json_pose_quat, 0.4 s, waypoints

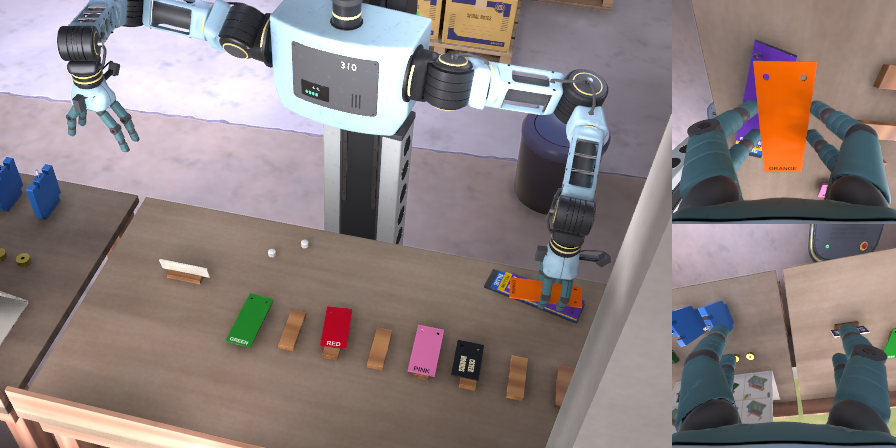R 388 -413 265, 0 0 -100, 0 100 0, 112, tips 19 -66 131, 19 66 131, -19 66 131, -19 -66 131. L 270 549 71, 0 0 -100, 97 22 0, 51, tips 19 34 131, 19 -33 131, -19 -34 131, -19 33 131. Base. Camera 1420 551 1352, -64 -27 -72, -39 92 0
{"right": {"position": [0.388, -0.413, 0.265], "rotation": [0.001, 0.000, -1.000, 0.000], "gripper": 0.112, "thumb": [0.019, -0.066, 0.131], "index": [0.019, 0.066, 0.131], "middle": [-0.019, 0.066, 0.131], "ring": [-0.019, -0.066, 0.131]}, "left": {"position": [0.270, 0.549, 0.071], "rotation": [0.000, 0.623, 0.782, 0.001], "gripper": 0.051, "thumb": [0.019, 0.034, 0.131], "index": [0.019, -0.033, 0.131], "middle": [-0.019, -0.034, 0.131], "ring": [-0.019, 0.033, 0.131]}, "base": [0.000, 0.000, 0.000]}

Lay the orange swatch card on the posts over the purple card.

{"right": {"rotation": [0.000, 0.000, -1.000, 0.000]}, "left": {"position": [0.239, 0.535, 0.060], "rotation": [0.000, 0.728, 0.685, 0.001], "gripper": 0.036, "thumb": [0.019, 0.032, 0.131], "index": [0.019, -0.030, 0.131], "middle": [-0.019, -0.032, 0.131], "ring": [-0.019, 0.030, 0.131]}}
